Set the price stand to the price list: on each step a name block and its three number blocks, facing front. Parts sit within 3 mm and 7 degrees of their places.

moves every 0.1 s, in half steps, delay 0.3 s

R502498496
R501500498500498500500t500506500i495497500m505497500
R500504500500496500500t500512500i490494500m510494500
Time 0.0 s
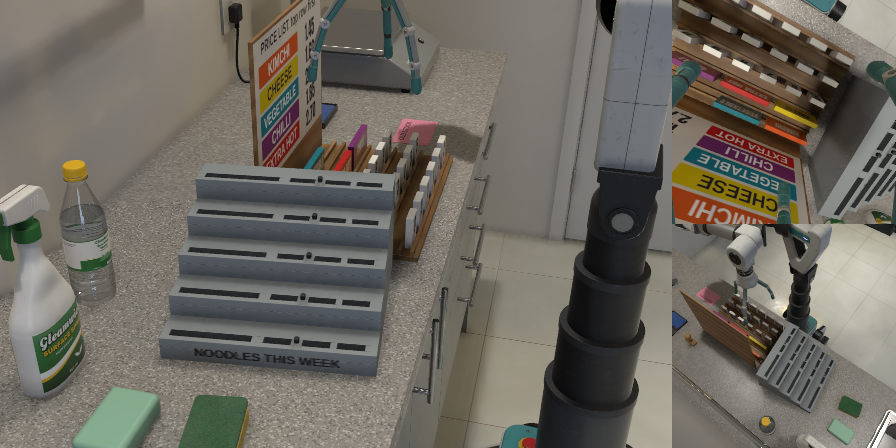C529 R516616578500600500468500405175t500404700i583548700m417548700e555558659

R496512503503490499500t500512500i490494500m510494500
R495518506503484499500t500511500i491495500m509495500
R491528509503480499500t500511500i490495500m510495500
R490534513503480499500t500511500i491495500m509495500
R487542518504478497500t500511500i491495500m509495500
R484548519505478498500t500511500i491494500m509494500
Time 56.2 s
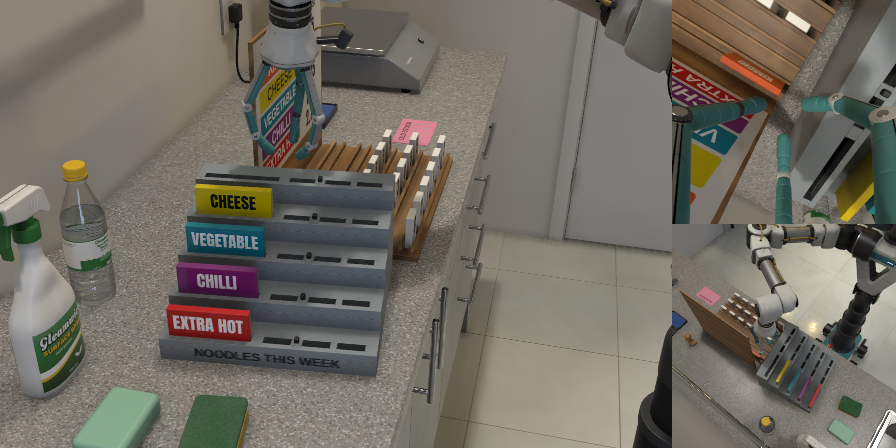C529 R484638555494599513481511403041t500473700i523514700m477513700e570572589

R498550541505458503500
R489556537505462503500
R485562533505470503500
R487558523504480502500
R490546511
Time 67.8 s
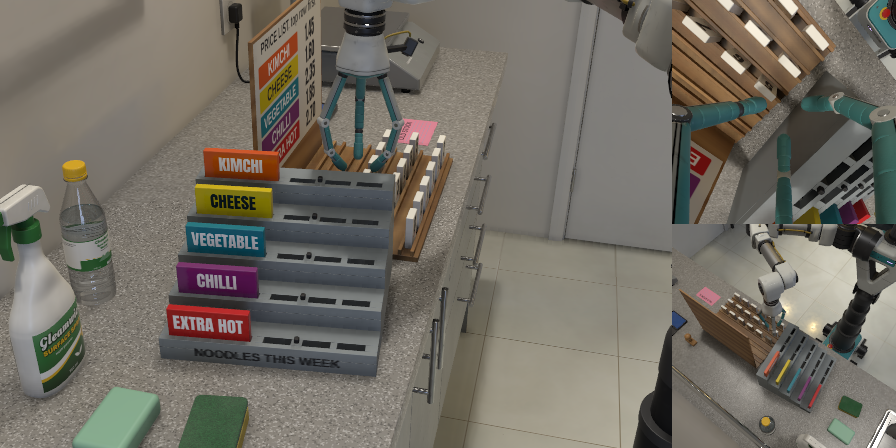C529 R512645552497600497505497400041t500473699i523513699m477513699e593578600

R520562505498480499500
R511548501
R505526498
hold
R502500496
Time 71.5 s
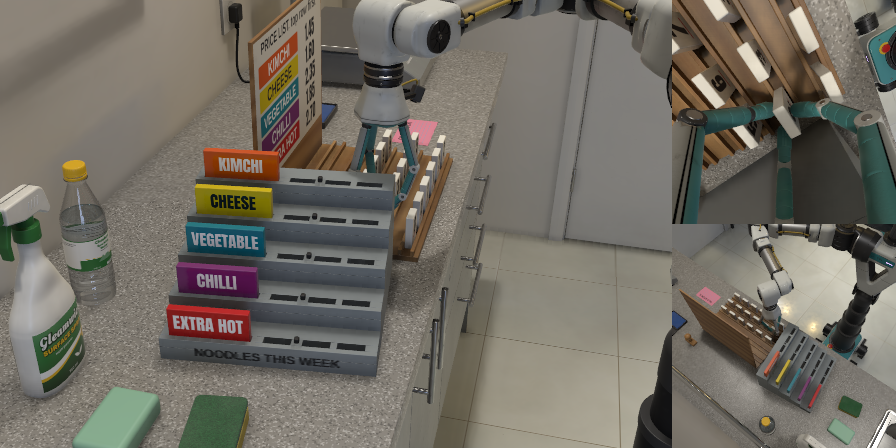C529 R518659554498600493523494403017t500485700i512507700m487508700e600583602

R489382468498542499500e478452490
R483398457499546497500
R477414445499546497500
R473438432501546498500
R466456422500546500500
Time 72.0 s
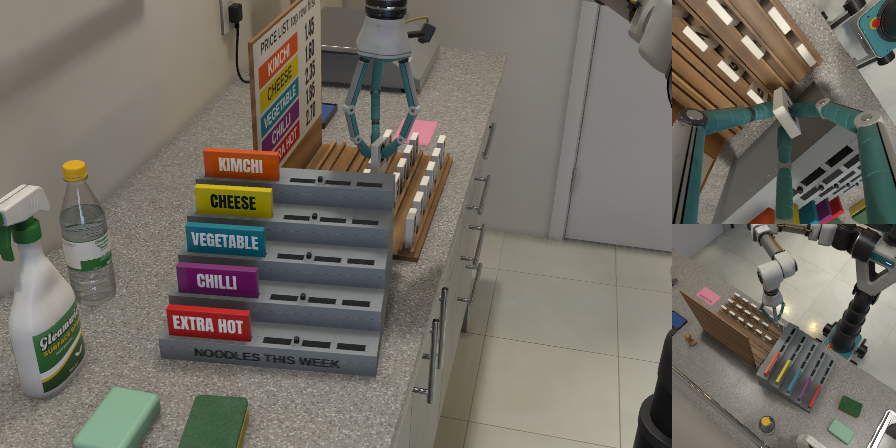C529 R516632550496600493500493400017t500485700i512507700m487508700e596573600

R461476410500546500500
R458492402500546500500e428474461
R455510394497546501500e422478454
R450522390497546501500
R450536386499546502500
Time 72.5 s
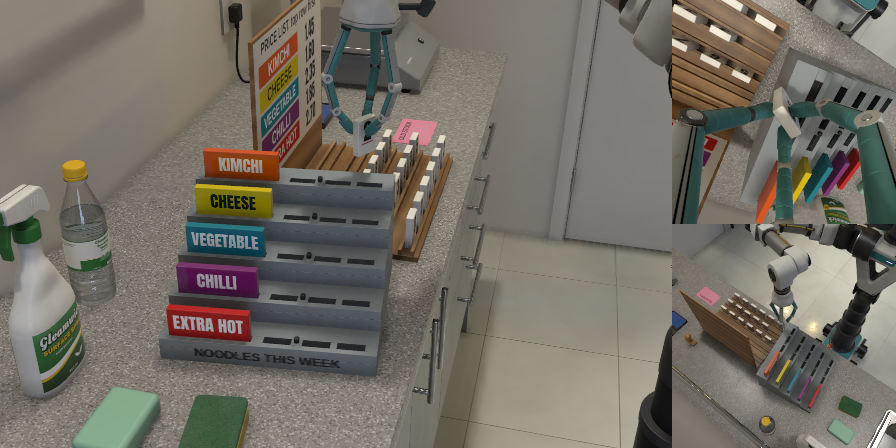C529 R508622533495600495462494408017t500485700i512507700m487508700e581565593

R450548386500546500500
R450558386499546502500
R452562386497544501500e418512430
R452568391497544501500
R455572394499544502500
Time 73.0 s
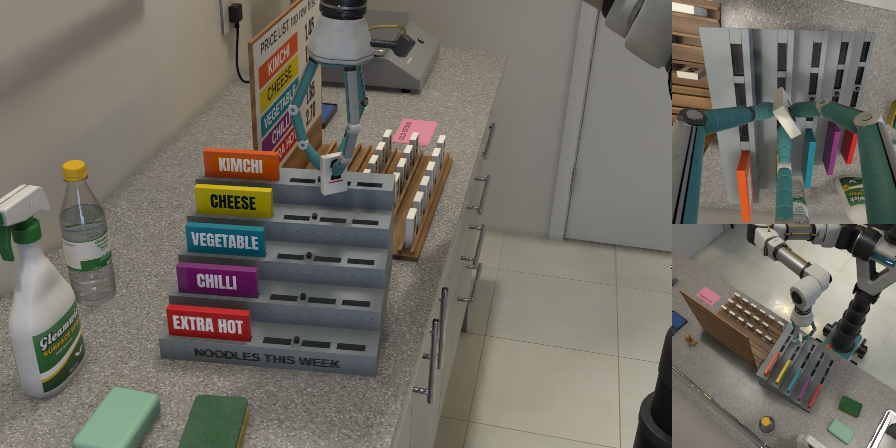C529 R496630509494600497433494426017t500485700i512507700m487508700e561564580

R458576402499544502500
R461578409499540502500
R466578422499532502500
R475574437499522502500e460538448
R484562459499514502500e477528469
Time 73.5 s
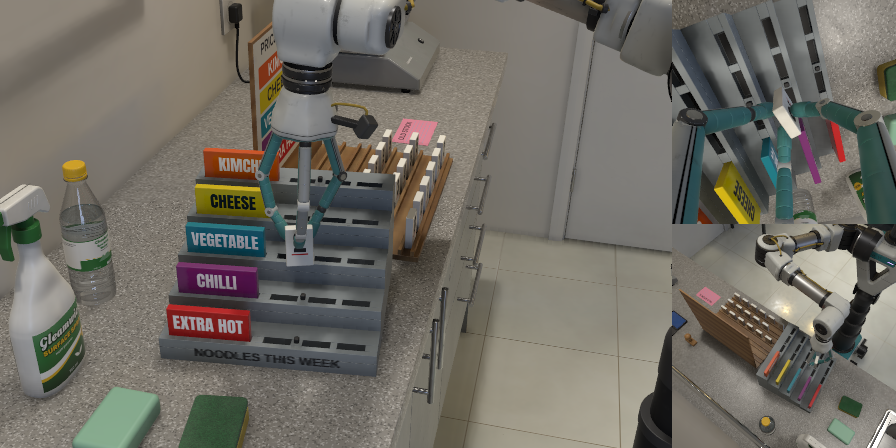C529 R487645489493600499414494449017t500485700i512507700m487508700e544569562

R492546479
R498526490
hold
hold
hold
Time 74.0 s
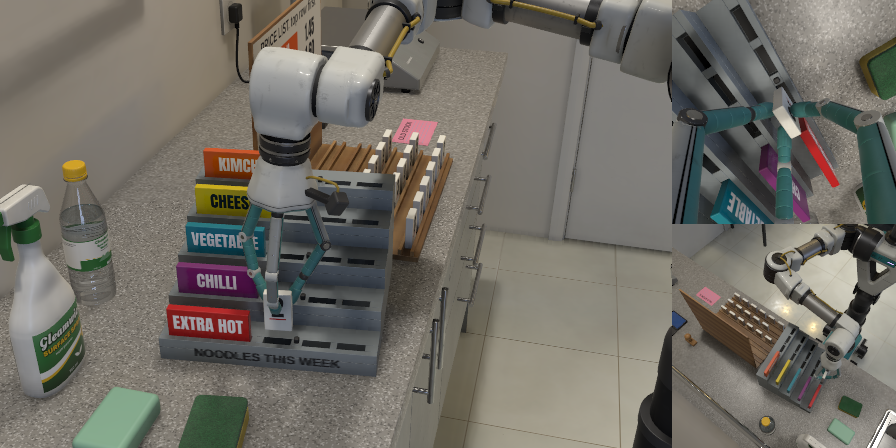C529 R482659479493600500408494462017t500485700i512507700m487508700e538575555

R501502498
R498508499500502500500
R498510499
R499508497
R502506496
R502506496
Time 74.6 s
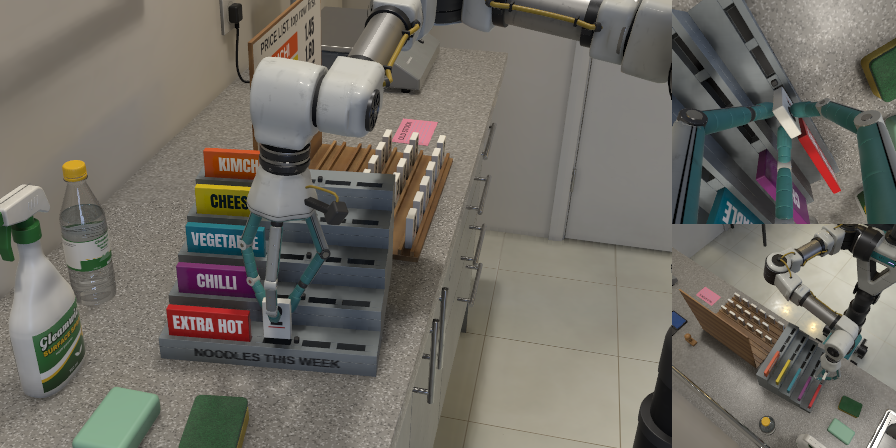C529 R482661479493600500408493462017t500485700i512507700m487508700e538576555

R501508498
R501508498
R501510498
R502512496
R502514496
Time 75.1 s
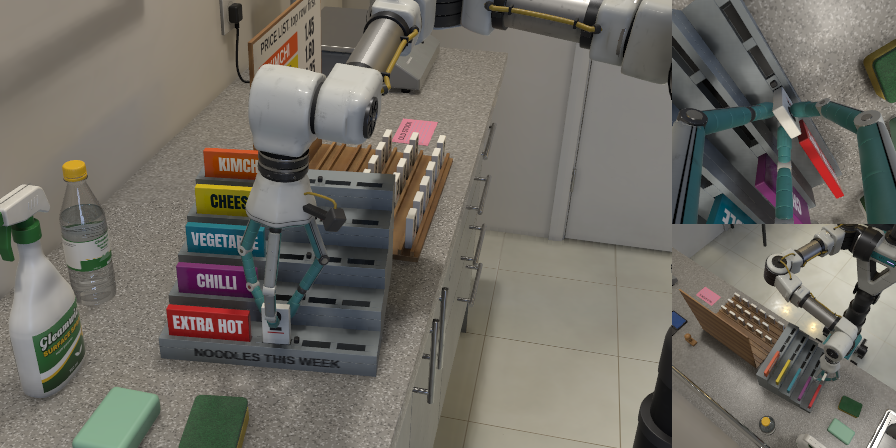C529 R482663479493600499408493462017t500485700i512507700m487508700e538577555

R502512496
hold
hold
hold
hold
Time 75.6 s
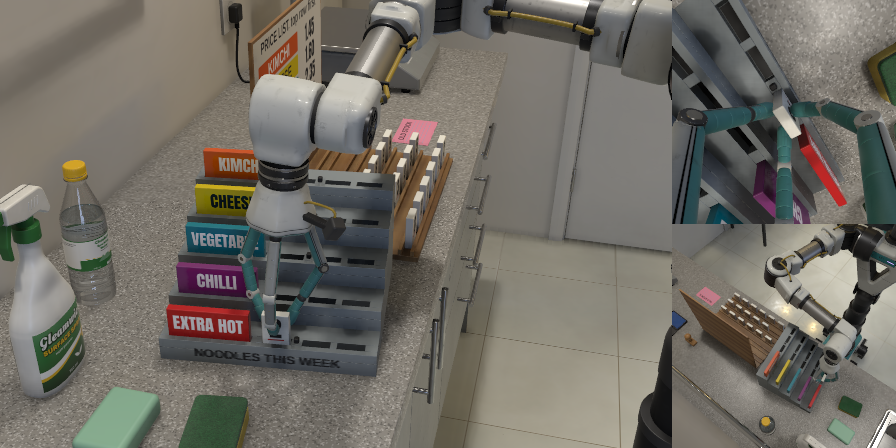C529 R482666479493600500408493462017t500485700i512507700m487508700e537579554

Rt500489500i511506500m489506500
Rt500491498i510506499m490506499
Rt500491498i510506499m490506499
Rt500493500i506504500m495503500
Rt500496502i502501501m499500501
Rt500499502
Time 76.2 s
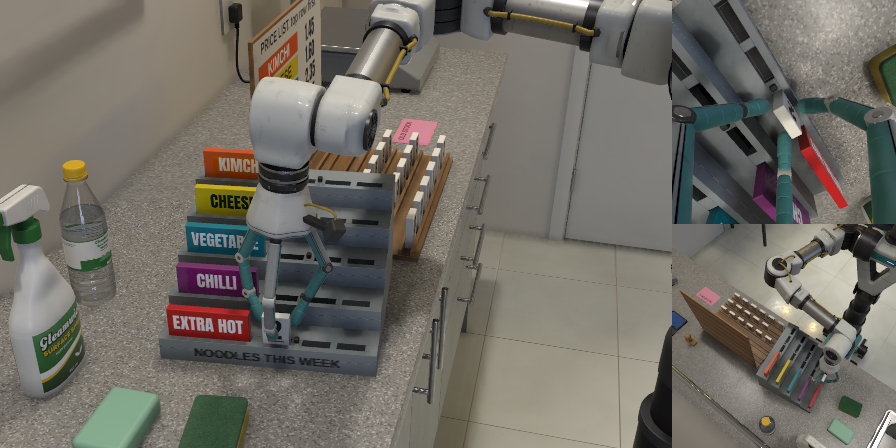C529 R482666479493600500408493462038t500476698i522512699m477514699e537579554

Rt500502500i499499500
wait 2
R503476499
R502452501500498500500
R506420512502490501500
R509400524503480499500
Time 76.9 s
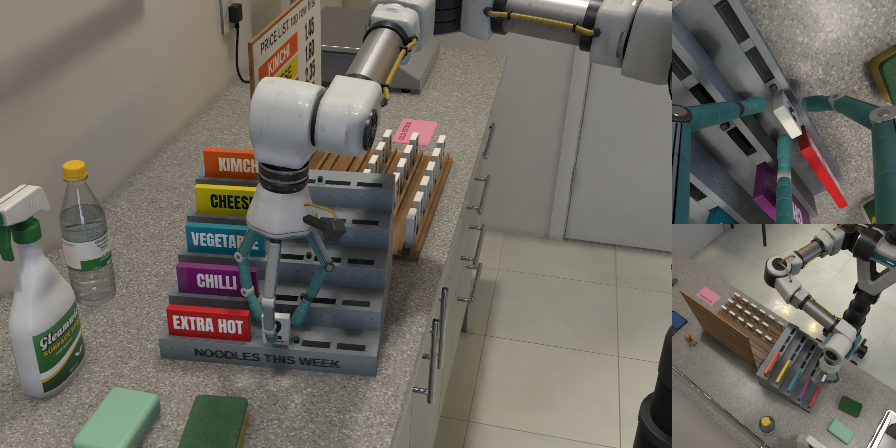C529 R482665479493600500408493462041t500473699i523513699m476514700e537578555

R515398543503470499500e531446537
R519406558501462498500
R524418576502456496500
R529426589502454496500
R532436601504454497500
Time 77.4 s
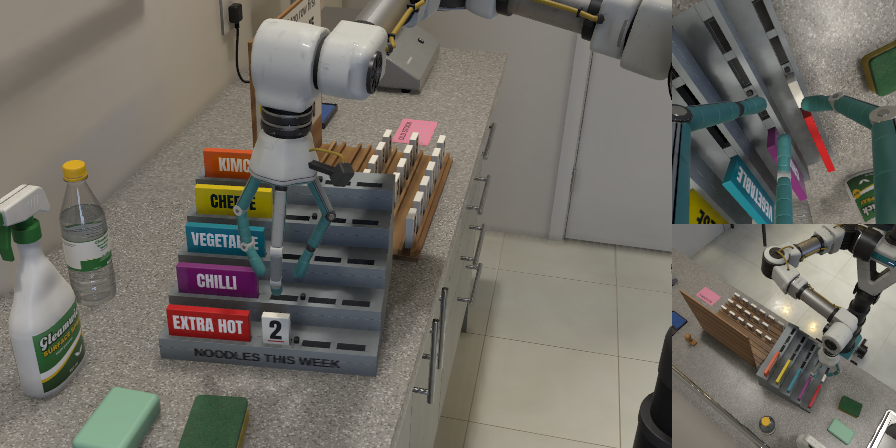C529 R484647486493600499415493448041t500473699i523513699m476514700e543569561

R534444611504454497500
R536454619504454497500e577494576
R538462624504454497500e580498573
R539472627504454497500e586502572
R539480627504456497500
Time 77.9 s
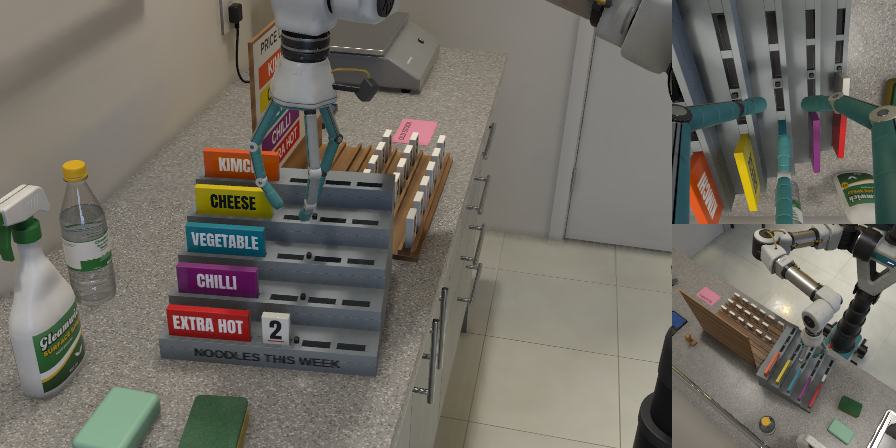C529 R490633508495600498437495422041t500473699i523513699m476514700e556565576

R540492630502456496500
R540500630502456496500
R540510630504456497500
R539518627504456497500e584528547
R540528625504456497500e580528540
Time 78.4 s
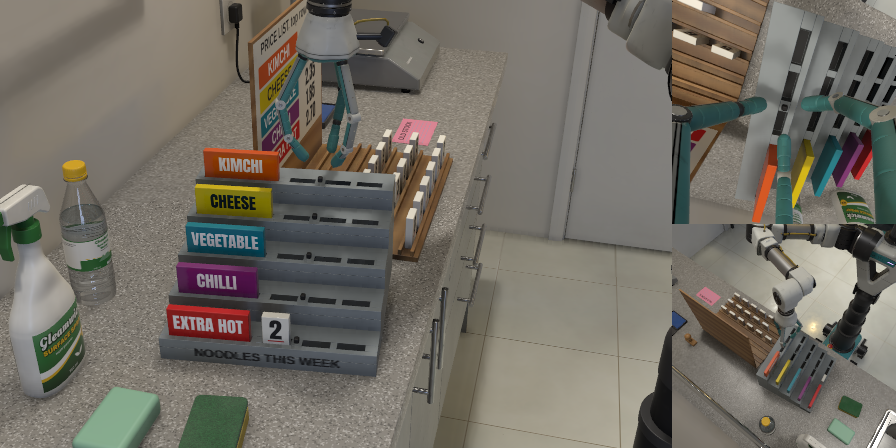C529 R499630537497600498467497406041t500473699i523513699m476514700e575568591

R539536623503454499500e579528535
R537546617503454499500
R534552609503454499500
R532564601504458500500
R529576593504466500500
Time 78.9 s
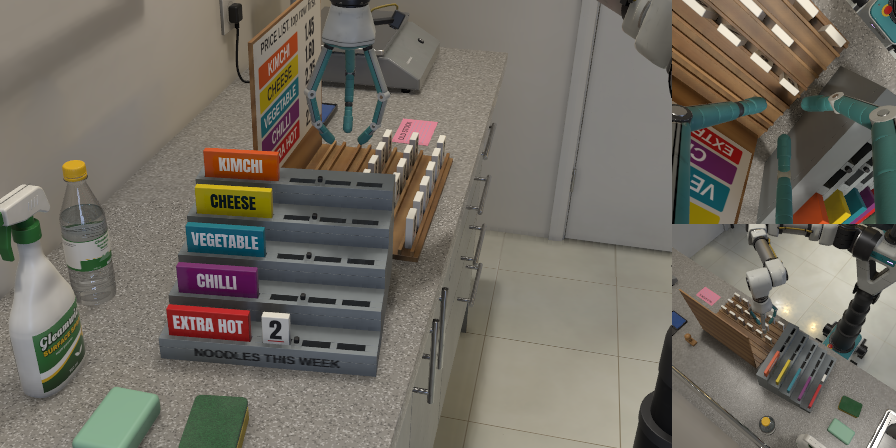C529 R507637565499600498500498400041t500473699i523513699m476514700e593574600

R524582576503476499500
R518582555503484499500
R510568529
R507550512
R504526502
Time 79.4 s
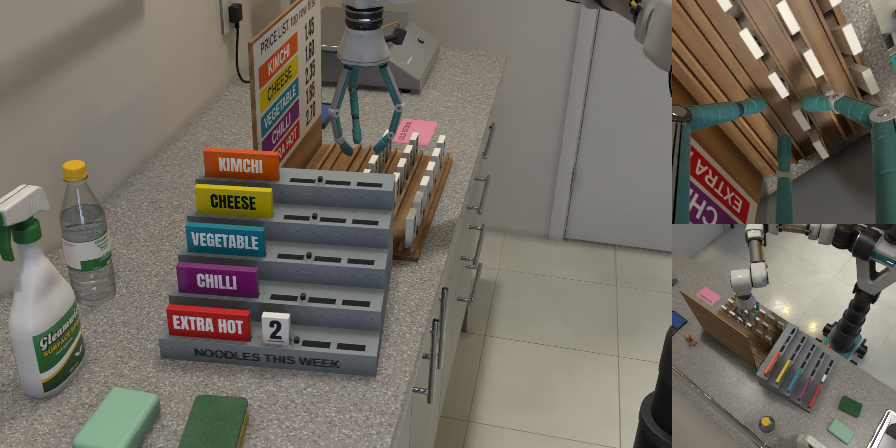C529 R513653584500600499524499403041t500473699i523513699m476514700e603582603

R503510499
hold
hold
hold
R502516496e502498501
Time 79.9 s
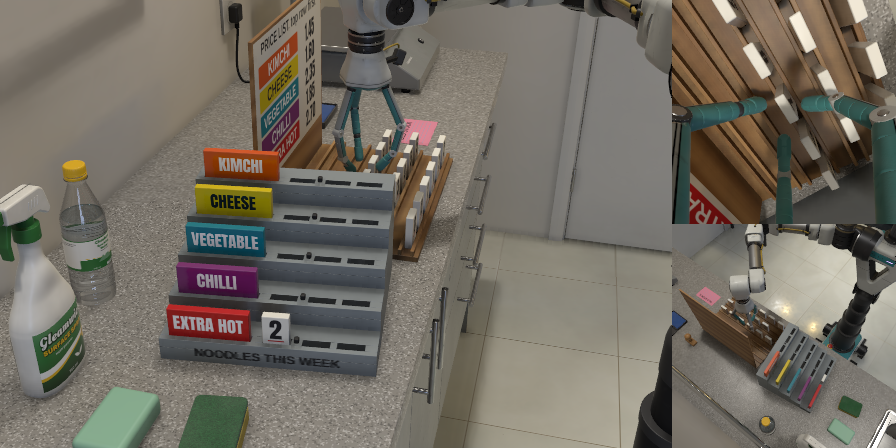C529 R513660586500600500525500403041t500473699i523513699m476514700e604584603

R502536496
R502544496
R502538496
R502522496
hold
hold
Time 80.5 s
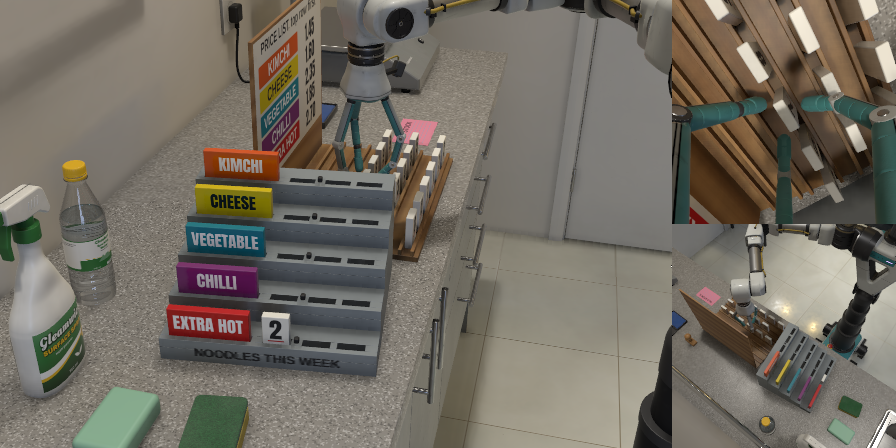C529 R513667586500600500525500403041t500473699i523513699m476514700e604585603

R501498498
hold
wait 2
Rt500511500i490494500m510494499
Ri489494500
Ri490495500m508495500
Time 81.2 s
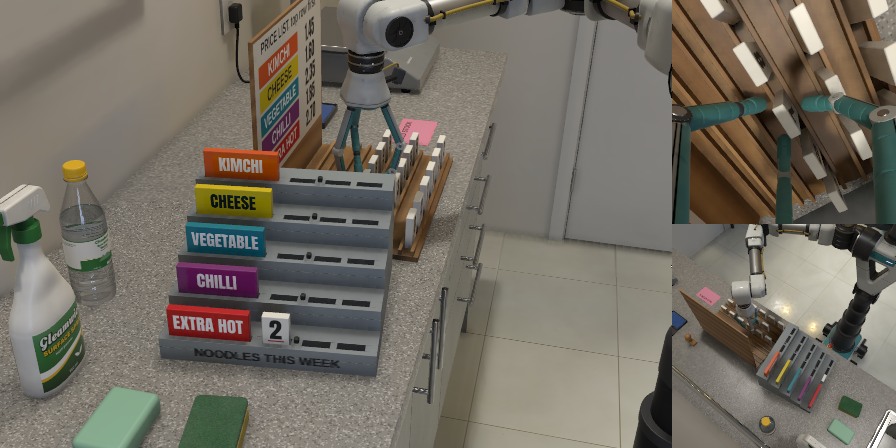C529 R513668586500600500525500403041t500473699i523513699m476514700e603585603

Ri496498500
Ri497498500
Rt500501501i496498500
Rt500502501i495497499m502500499
Rt500503500i494497498m503500498
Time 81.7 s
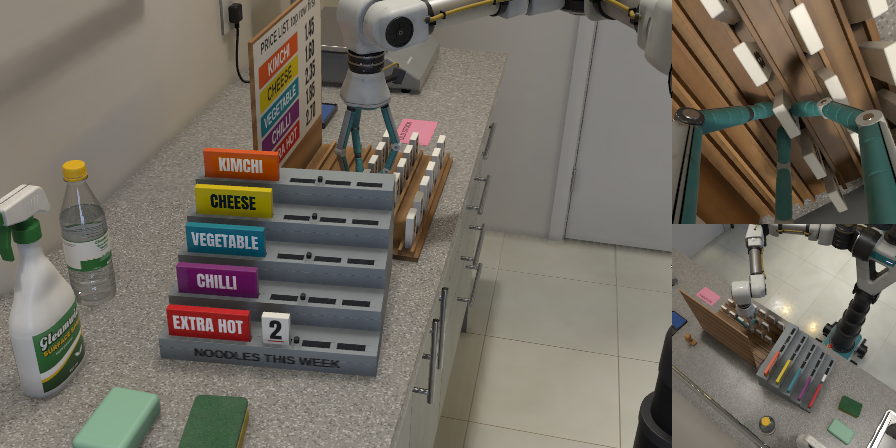C529 R513668586500600500525500403019t500484699i513507700m486508700e603585603

Rt500503499i494496497m504500498
Ri493496497
Rt500502498i493496496m505500499
Ri493495496m505501500
Rt500502498m506501501
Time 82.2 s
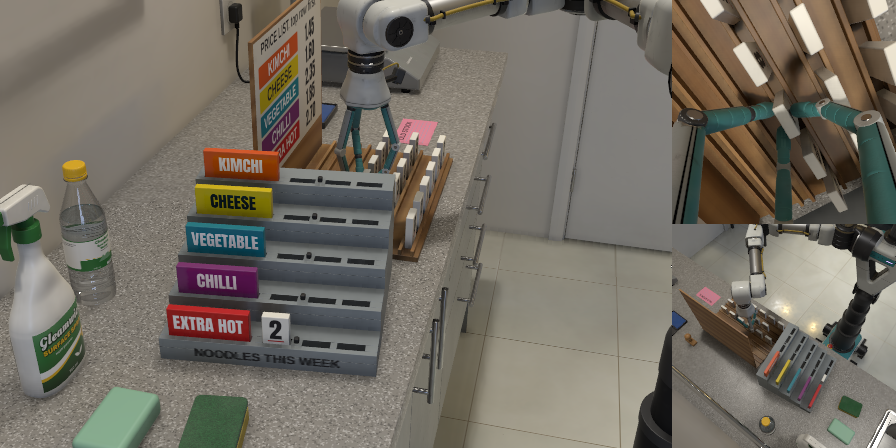C529 R513668586500600500525500403017t500485700i512507700m486507699e603585603

hold
R502486496
R502466496
R501434494500504500500
R501404489500510500500
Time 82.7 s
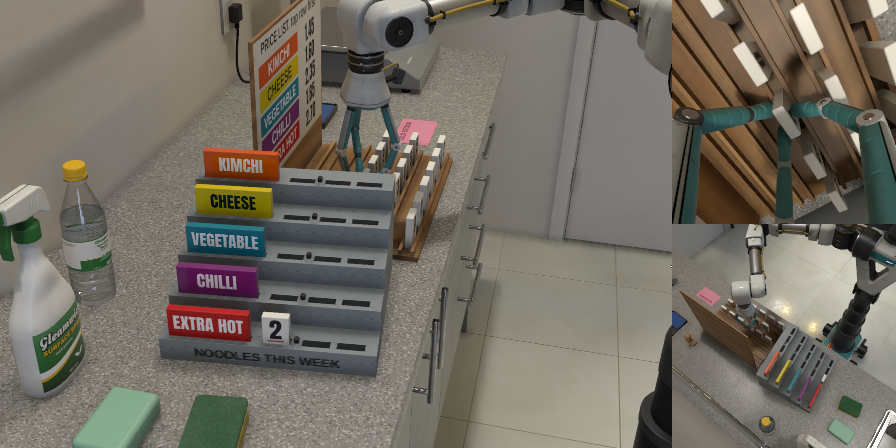C529 R513667586500600500525500403016t500485698i512507699m488508701e603585603

R499386479500520500500
R497380463500532500500
R493386444498540499500e479460492
R489396426499544497500
R486410409499544497500
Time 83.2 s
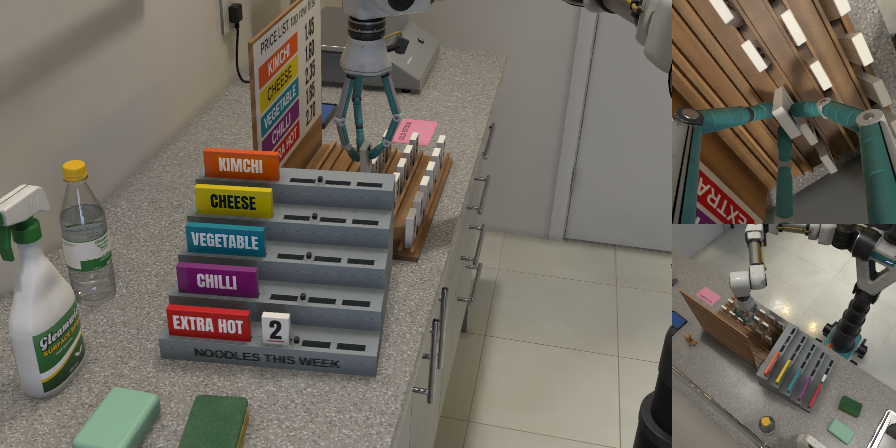C529 R513649583499600500515500401016t500485698i512506699m488508701e603581603

R483424390501544498500
R482438379500544500500
R481450372498542499500
R479462366498540499500e434468471
R478474364498538499500e430466465
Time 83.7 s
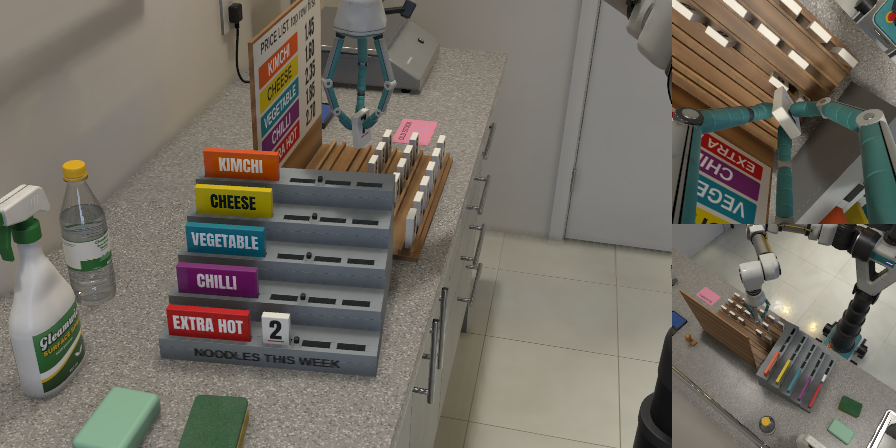C529 R509629561500600500479500402016t500485698i512506699m488508701e593572599

R479482362498536499500e427466459
R481492363498536499500
R479498362497536501500
R479504362499536502500
R479512362499538502500e423484439
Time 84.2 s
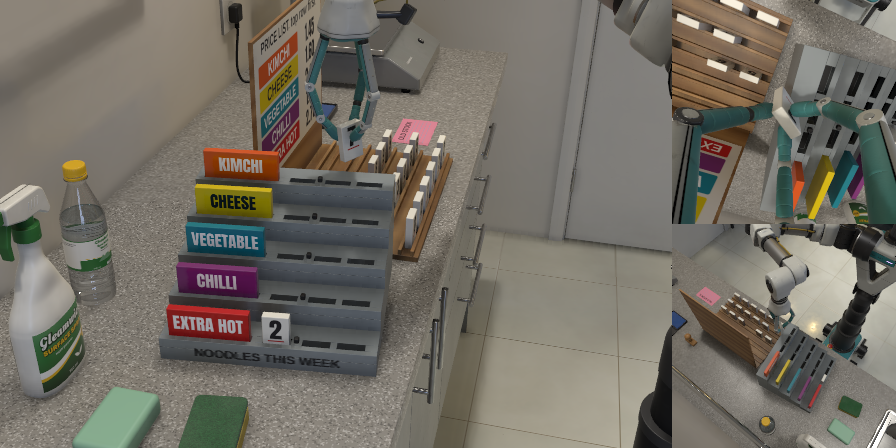C529 R505625535500600500455500411016t500485698i512506699m488508701e576564591

R481520363500538500500e422484432
R480528364498540499500e423490428
R480536369497542501500e428498428
R481546376497544501500e433508431
R484554388497544501500e440514434
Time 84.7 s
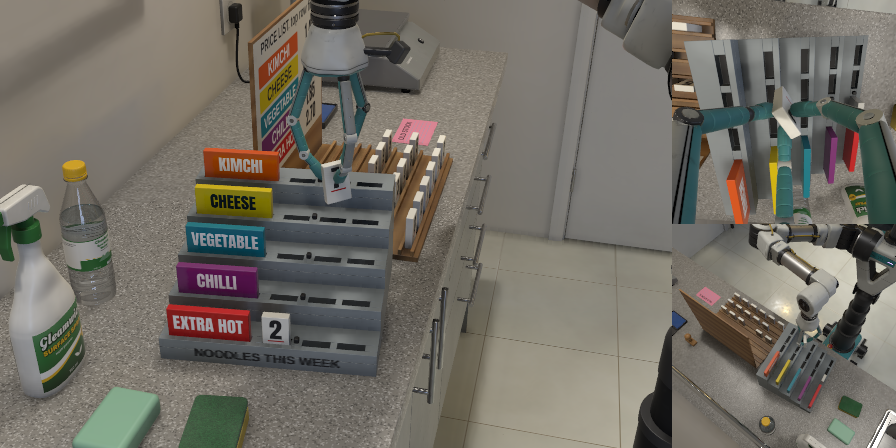C529 R500629506500600500431500427016t500485698i512506699m488508701e558560576

R487568401497544501500
R488582417499540502500
R492592437499530502500
R496596458499520502500
R500584478
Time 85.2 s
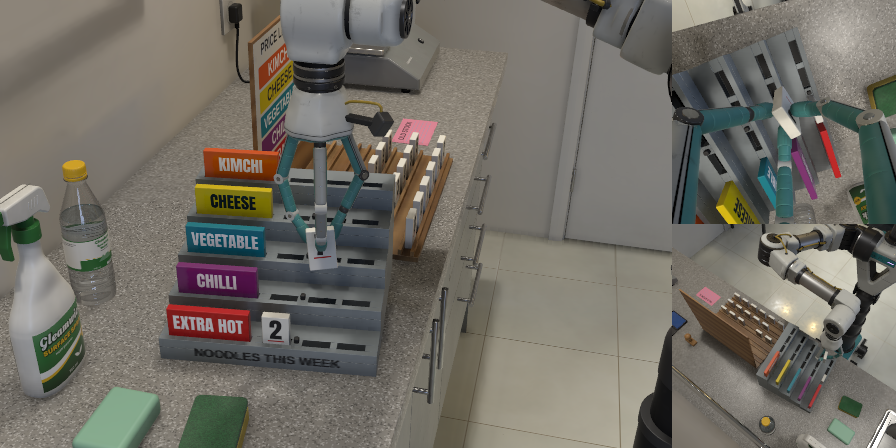C529 R495644481500600499411500455016t500485698i512506699m488508701e544563560

R502564492e492536498
R502540496e497518501
R502520496
hold
hold
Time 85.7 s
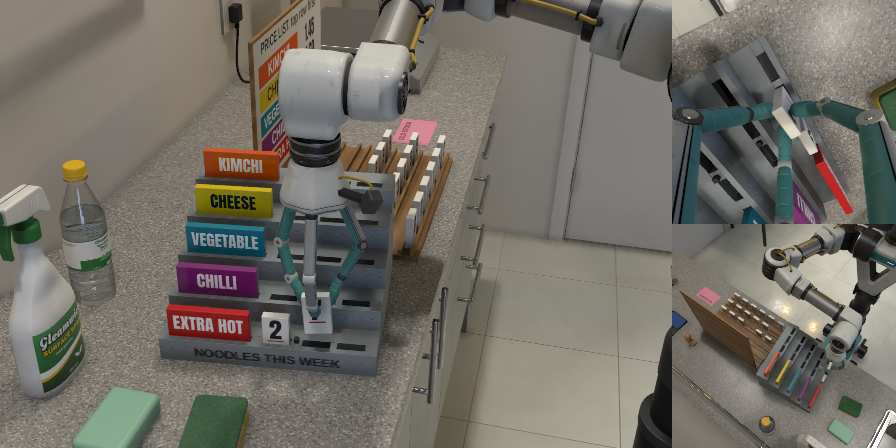C529 R495659477499600499408499461016t500485698i512506699m488508701e540572557

hold
R501500498505504504500
R502500496508508506500
R502504496510508507500
R503506495507506503500
R502506496
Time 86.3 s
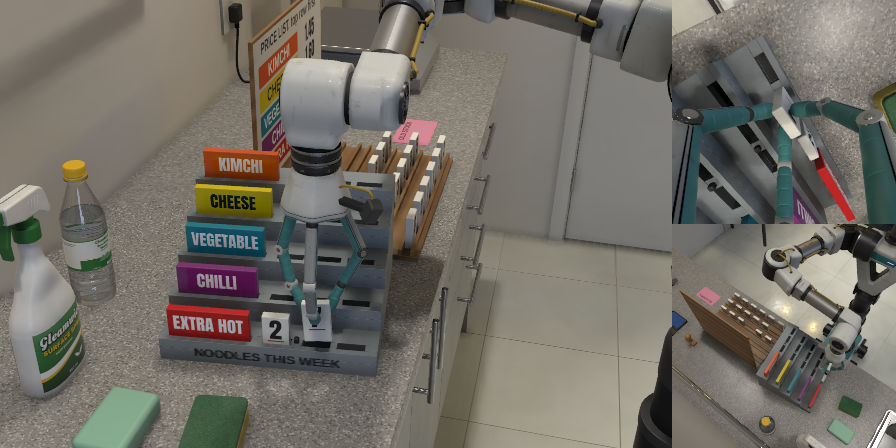C529 R495660477498600500407498462016t500485698i512506699m488508701e539571556

R501506498
R503506499
R503506499
R502506496
R502508496
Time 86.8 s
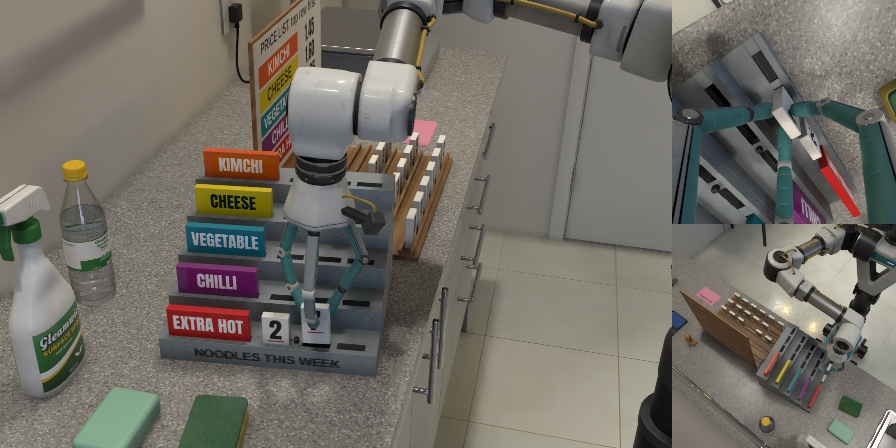C529 R494661477496600504406498465016t500485698i512506699m488508701e538571554

R502512496
R501514498
R501514498
R501510498
R502506496
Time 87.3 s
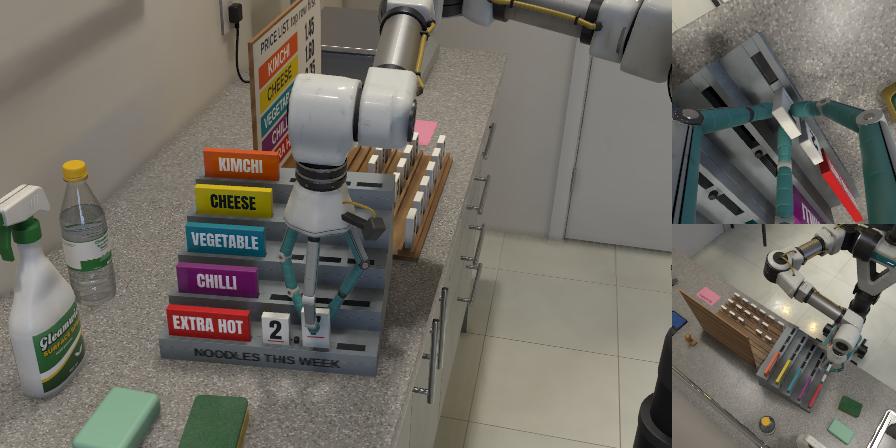C529 R495664477496600504406498465016t500485698i512506699m488508701e538573554

hold
hold
hold
hold
hold
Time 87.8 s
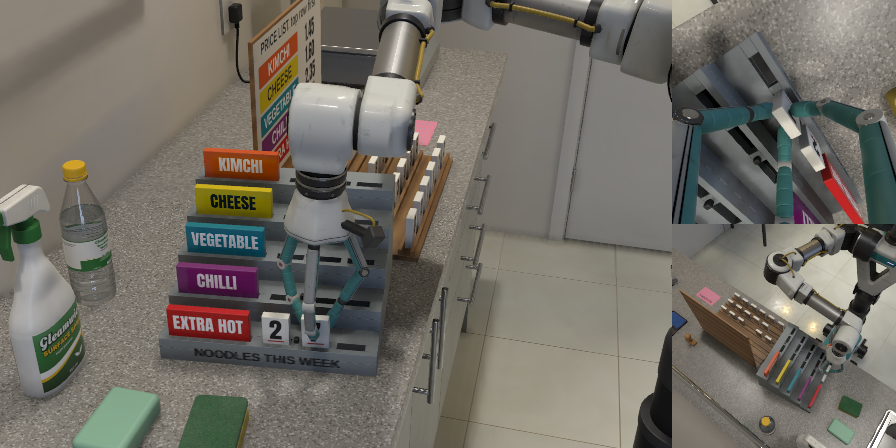C529 R494666477496600504406498465016t500485698i512506699m488508701e538574554

R503500499
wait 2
Rt500488500i511506500m489506500
Rt500489499i510506499m490506499
Rt500489499i509506499m490505499
Rt500496500i506504500m494503499
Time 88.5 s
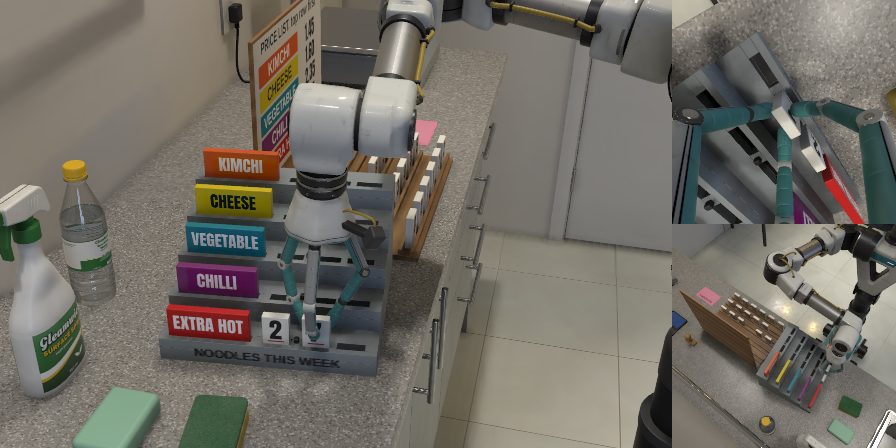C529 R495666477496600504406498465020t500482698i514507698m486509701e538574554

Rt500500502i502502502m498500500
Ri500500502
Rm501499500
hold
hold
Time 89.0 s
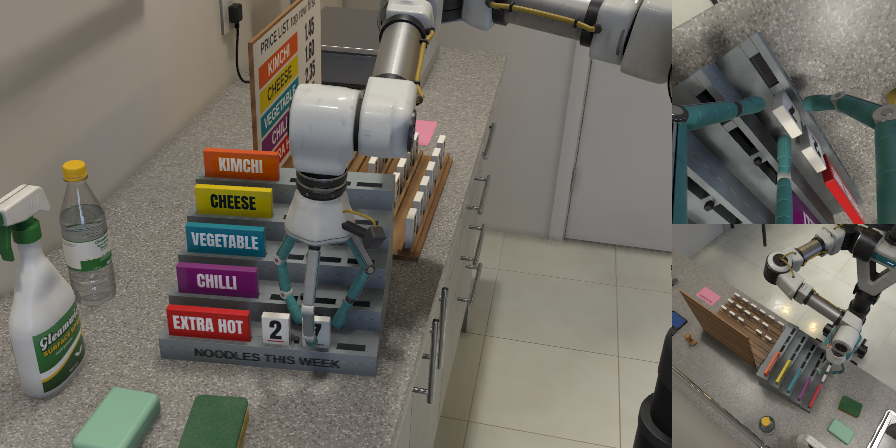C529 R495666477496600504406498465043t500473699i524514699m476514700e538574554

R502478496
R503456499502496501500
R508436511499486502500
R515428525499474502500
R522430542497464501500e540464552
R527434550499458502500
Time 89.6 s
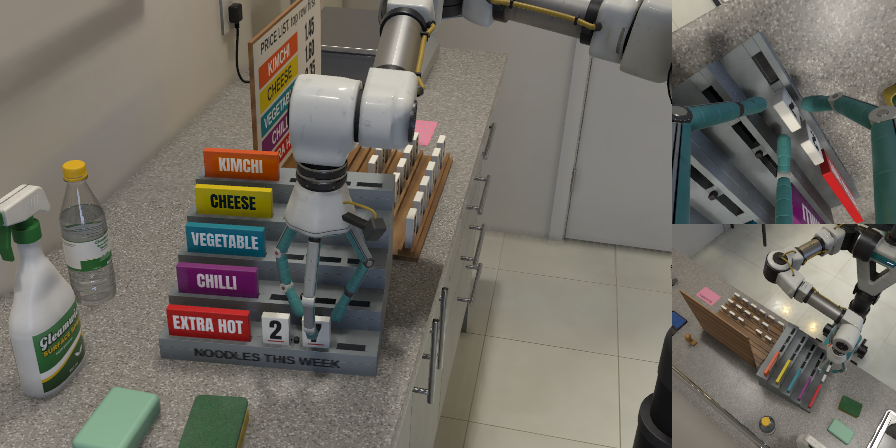C529 R495660478495600504407497463041t500473699i523513700m476514700e539571555

R533438560497456501500
R538440569499454502500
R542440580497454501500
R545440588499454502500
R548442594497454501500
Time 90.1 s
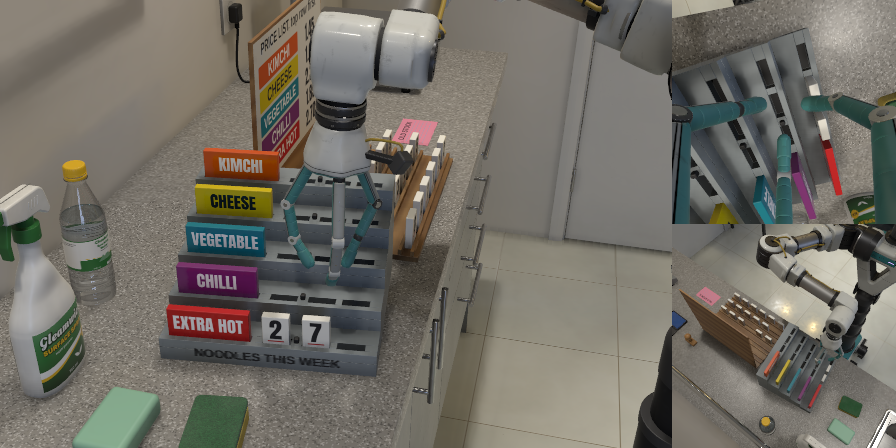C529 R500646489493600500423495437041t500473699i523513700m476514700e550565569

R550446599499454502500e603498582
R553452603499454502500e610498576
R553458603499452502500
R553466603498452499500
R552476600498452499500
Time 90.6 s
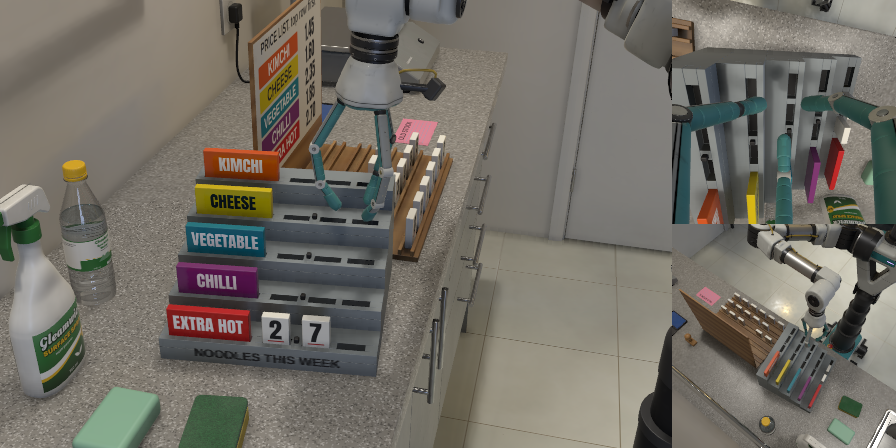C529 R511635510492600496449492414041t500473699i523513700m476514700e571563587

R548488596500454500500
R546498590499454502500
R543510582499452502500
R539522576499452502500
R533536566499454502500
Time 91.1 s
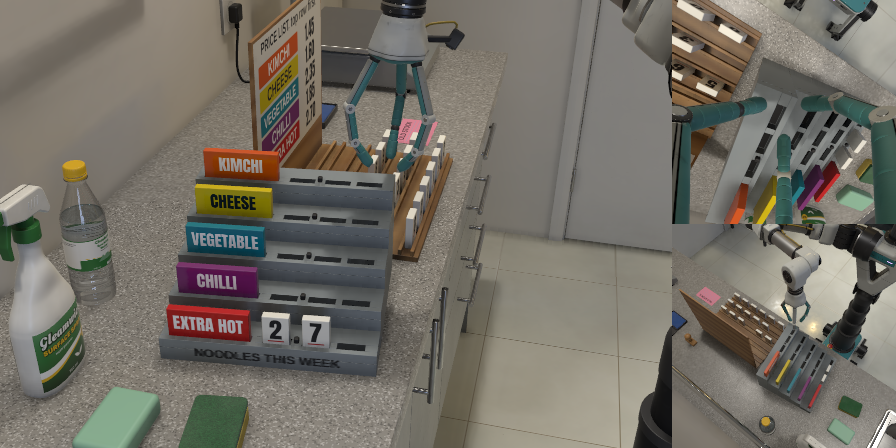C529 R521630532493599491482490402041t500473699i523513700m476514700e594569599

R528550558499456502500
R524572547499462502500e557534511
R521592539499468502500e553532510
R517600526500478500500
R510596516
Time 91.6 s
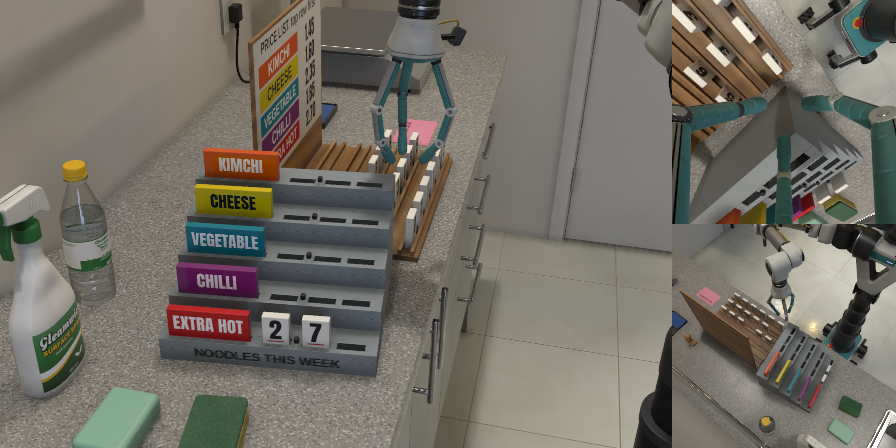C529 R528639546495599487516488402041t500473699i523513700m476514700e609577604

R506578505
R504556500
R504530497
hold
hold
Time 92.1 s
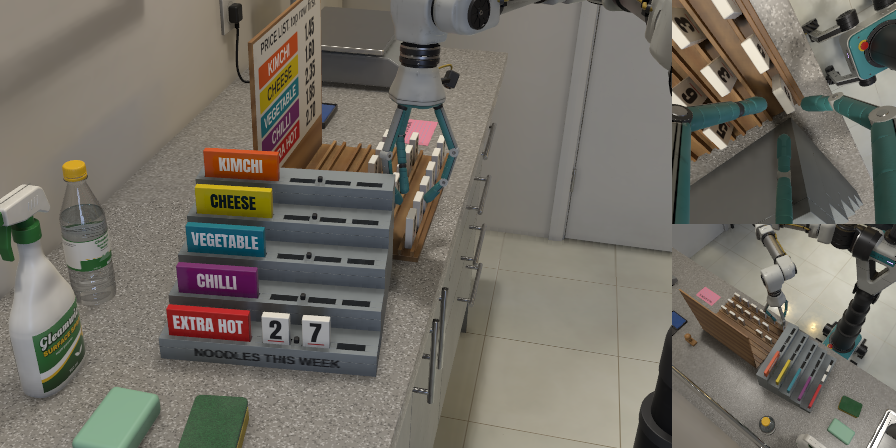C529 R531658551497599486526487404041t500473699i523513700m476514700e613582604

hold
hold
R502518496
R499536497
R501544498
R501538498
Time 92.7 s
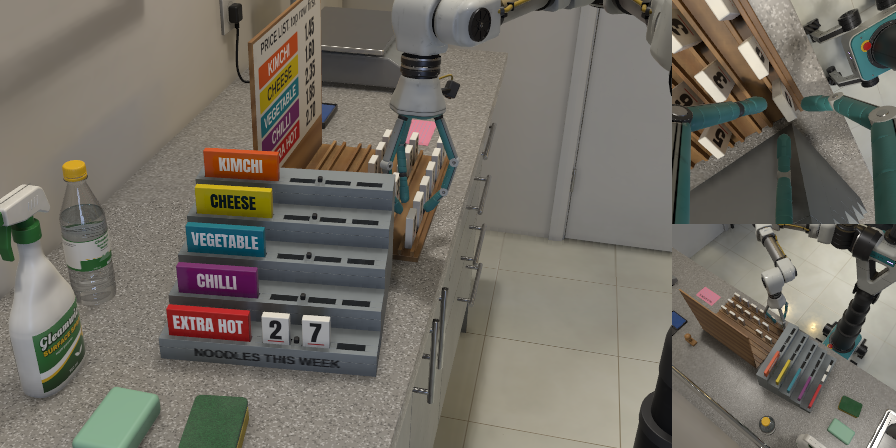C529 R531661551496599487525488404041t500473699i523513700m476514700e613583605

R502522496
R502510496
hold
hold
hold
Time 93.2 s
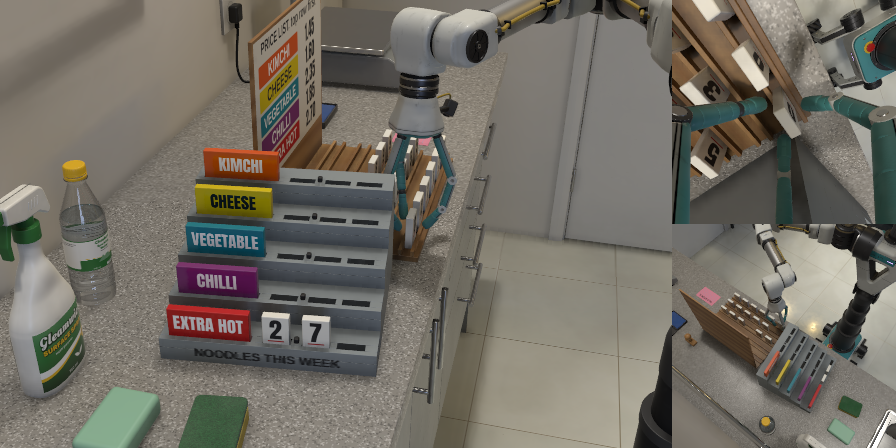C529 R531668551497599486525488404041t500473699i523513700m476514700e613586604

Rt500511500i489494500m510494500
hold
Ri491495500
hold
Ri497499500
Rt500501500i496498499
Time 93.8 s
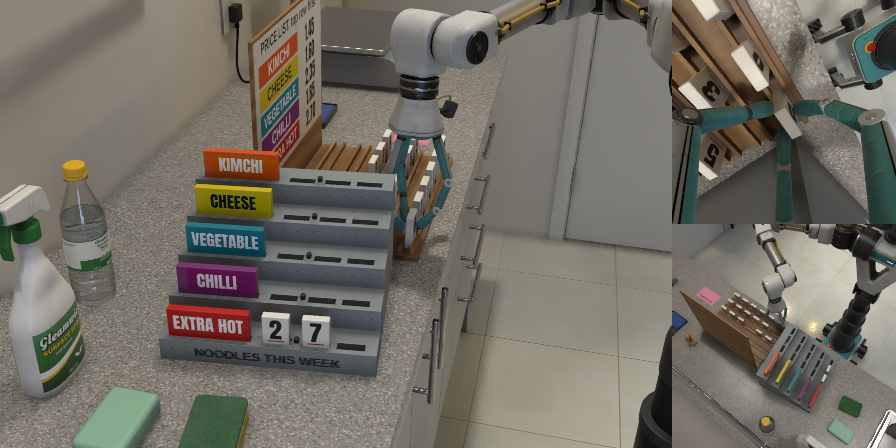C529 R531668550497599486525488404020t500484699i513508700m485508700e612586604

Rt500502500i494497498m502500499
Rt500503500i494496498m504499499
Ri493496497m505499499
Rt500503500m506499499
Ri493495497m506500499
Rt500503499
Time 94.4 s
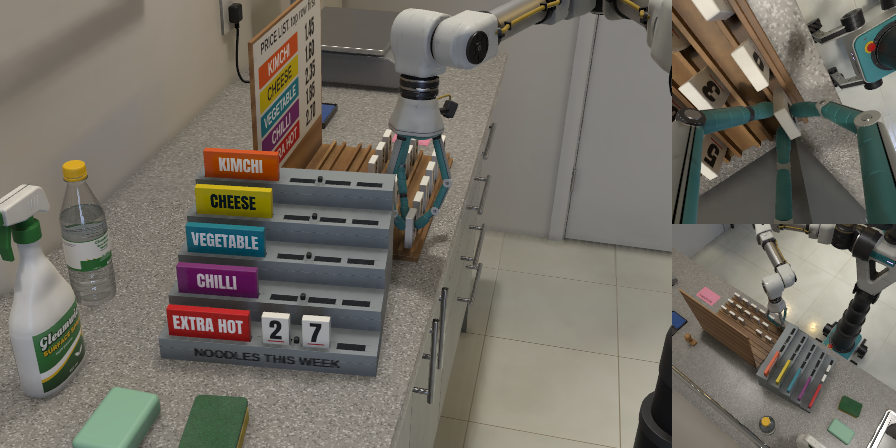C529 R531668551497599486525488404017t500485700i512507700m486508700e613586604

Rt500502498i492495497
hold
R502486496
R502466496
R501436498500504500500
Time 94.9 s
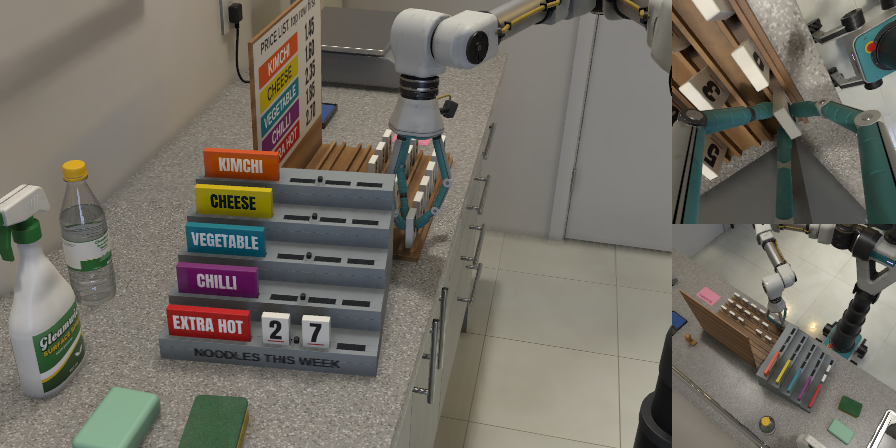C529 R531668551497599486525488404016t500485699i512506700m487508700e613586604

R502408496500508500500
R501386494500514500500
R501372489500522500500e505464498
R498372481500530500500e499456497
R495378473500538500500e489456495
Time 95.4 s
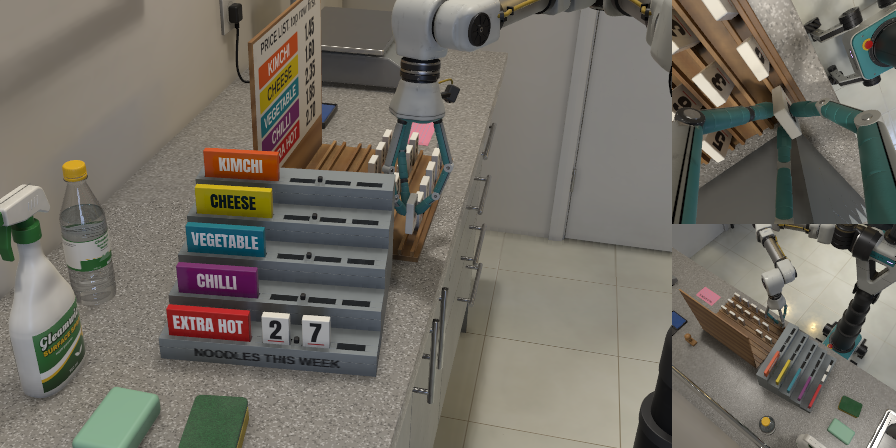C529 R530657550496599487523488403017t500485699i512506700m487508700e614582605

R493392463500542500500
R489410453499546497500
R485430442499546497500
R480450431498546499500
R478468421500546500500
